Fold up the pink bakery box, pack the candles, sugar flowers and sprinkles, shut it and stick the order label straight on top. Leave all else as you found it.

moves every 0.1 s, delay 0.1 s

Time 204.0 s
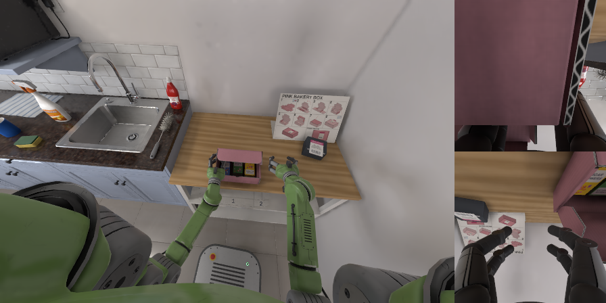C553 R564653355503558581400508497058t518463647i518537647m482538646r482462647e549628229 L487672372510508599400499510000t519512644i518499644m482498644r482509645e449646243

R480471506478477486500e507478545 Le500501500
R478472505478477485500 Lt500476487i500535472m500538468r500455460
R477474505478477486500
R474479505479477486500
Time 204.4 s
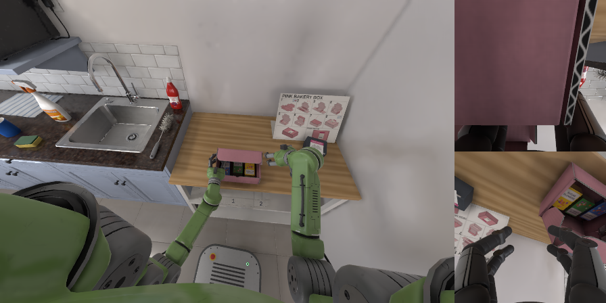C553 R555642356494580559410522461058t518463647i518537647m482538646r482462647e551618247 L488672372509508599400499510000t519512644i518499643m482498644r482509645e449646243

R470484505481476487500e497480549
R466491505483474489500e493484546
R462497506484472490500
R460501506484471491500
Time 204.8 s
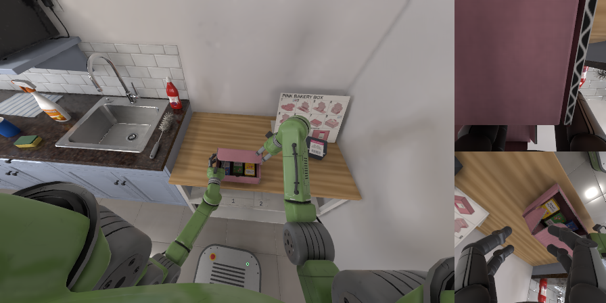C553 R541638358492594534436521426058t518463647i518537647m482538646r482462647e549610266 L487672371509508599400499510000t519512644i518499644m482498644r482509645e448646243

R459502505484471491500
R459502505485472491500
R459503505486473492500
R460505505487475493500
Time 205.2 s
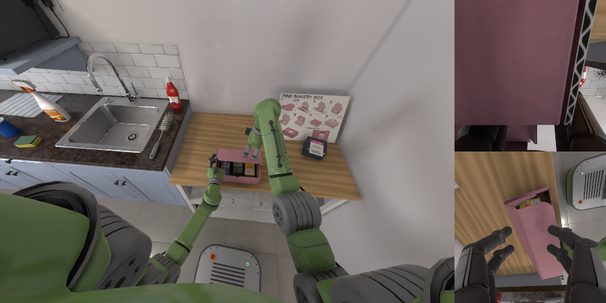C553 R524640360495599509473508404058t518463647i518537647m482538646r482462647e541600281 L488672371509508599400499510000t518512644i518499644m482498644r482509645e448646242

R463506505490481495500
R468508503495490497500
R474509501
R486505500
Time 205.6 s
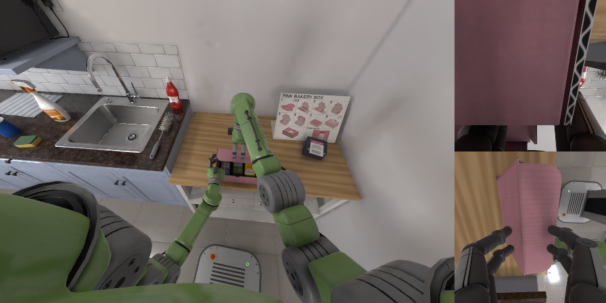C553 R510643361500600499491499400058t518463647i518537647m482538646r482462647e533595289 L488672371510508599400499510000t518511644i518499644m482498644r482509645e449646242

hold
R501499499
hold
hold
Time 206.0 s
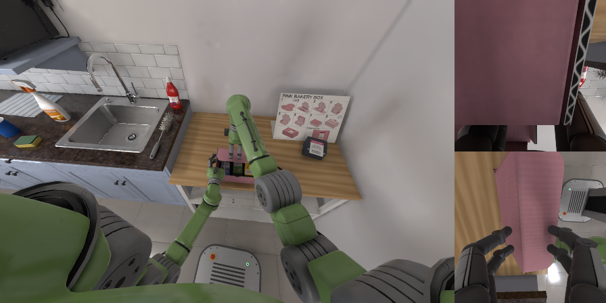C553 R509644361500600499491499400058t518463647i518537647m482538646r482462647e532595289 L488672371510508599400499510000t518511644i518499644m482498644r482509645e449646242

hold
hold
Lm500538469r500455459
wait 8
R501499499
R502499499
hold
hold
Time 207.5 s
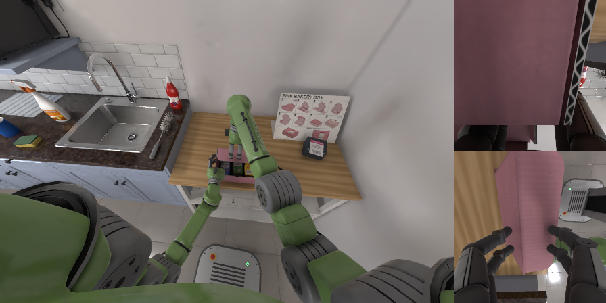C553 R510644361500600499491499400058t518463647i518537647m482538646r482462647e533595289 L488672371510508599400500510000t518511644i518499644m482498644r482509645e449646242

hold
R501511499497500500500 Lt500477487i500536471
R501521499495501500500
R502523502498501500500i500501500
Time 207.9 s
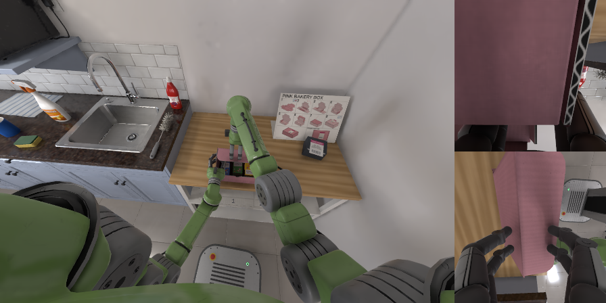C553 R510648362500600495490496401058t518463647i518537647m482538646r482462647e532596291 L488672371510508599400500510000t518512644i518499644m482498644r482509645e449646242

R501519505503500500500
R501514506i500502500
R501510504501500500500
R501506503
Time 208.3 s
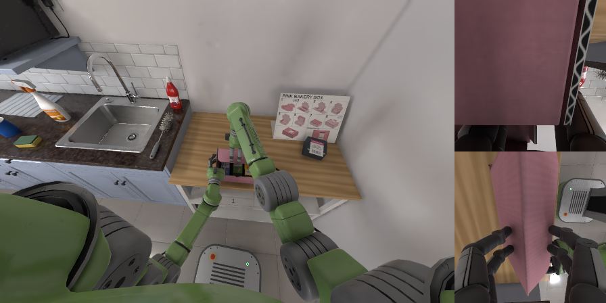C553 R510655364500600497490497401060t518463647i518539646m482538646r482462647e532599292 L488672371510508599400500510000t518512644i518499644m482498644r482509645e449646242

Ri500500501m500500501
Ri500499501
Ri500497500m500499501
Ri500496500 Lt500482491i500529479m500530479r500462471
Ri500495499m500498500 L500499500t500494498i500511495m500511495r500485493
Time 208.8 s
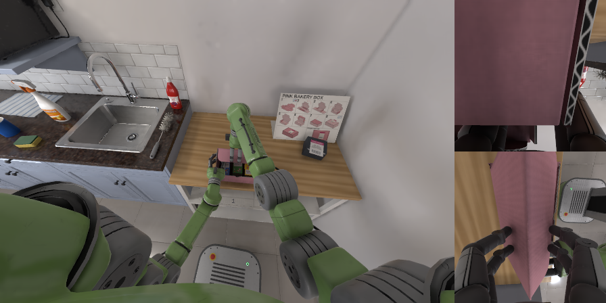C553 R510655364500600497490497401060t518463647i518538647m482538647r482462647e533600292 L488672371510508599400500510000t518512644i518499644m482498644r482509645e449646242

L499498500t500501500i500500501m500500501r500500501
Rm500498498r500501499 Lt500501500i500499500m500499500r500501500
Rt500500499i500498499 Lt500501499i500499499m500499499r500501499
Rt500501499i500499499r500503498 L499499500t500502500i500499499m500499499r500501499
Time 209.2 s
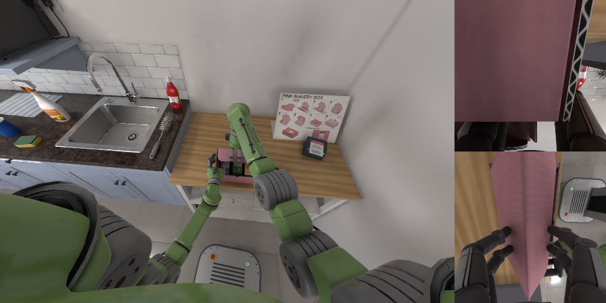C553 R510655365500600497490498401059t518462647i518536646m482537646r482461647e532600292 L487672371510508599400499510001t518514645i518497645m482495645r482512646e449646242

Lt500506500i500493500m500493499r500506499
Lt500513502i500478502m500480501r500513501
L499499496t500514501i500472501m500476501r500514501
L498498481500501499500t500509501i500481502m500484502
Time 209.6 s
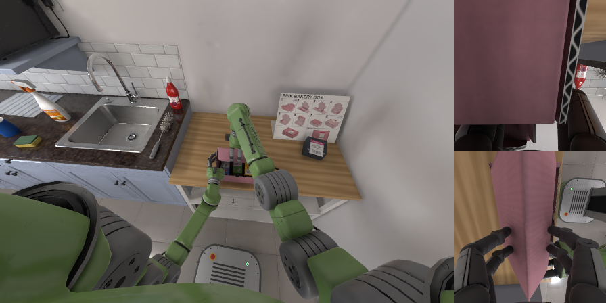C553 R510655364500600497490497401059t518462646i518537646m482537645r482462645e532600292 L487671371510507599400499510022t518523646i518485645m482484645r482520646e449645242

L498498464499501499500t500502500i500493501
L498497455
L496497457499500500500r500501500
Rt500501501i500502502m500502502r500500503 L488498474500496500500
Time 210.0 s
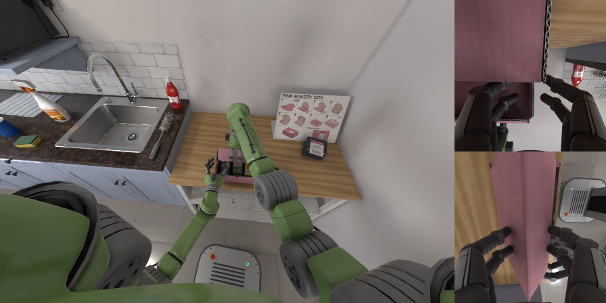C553 R510655364500600497490497401059t518462646i518537646m482537645r482462645e532600292 L486671357510509599401500510039t518528646i518472647m482472646r482527646e440642230

Rt500501502i500503503m500502503r500502503 L483499491500492500500
Rt500502502m500501503r500504503 L488499500
Rt500503501i500502501m500500502r500504502 L495499501500497500500
Ri500499500m500498501r500504501
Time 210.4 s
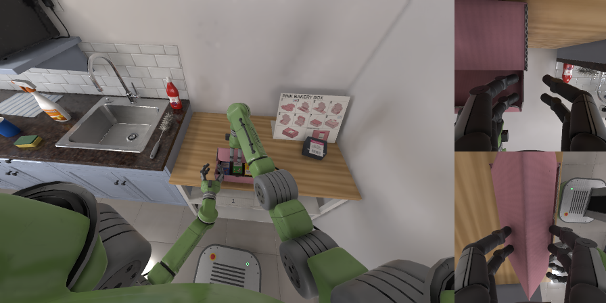C553 R510655365500600498490498401061t518463648i518540648m482539648r482463648e533599293 L480671353503510599400500503039t518527646i518473647m482472646r482527646e439642229

Rt500502498i500497498m500496498r500502498 L501499499
L499500498501499500500t500504500i500496500m500497500r500504500
L485499499501492500500t500509500i500491500m500491500r500509500
L471498502499486500500t500514500i500486500m500486500r500514500
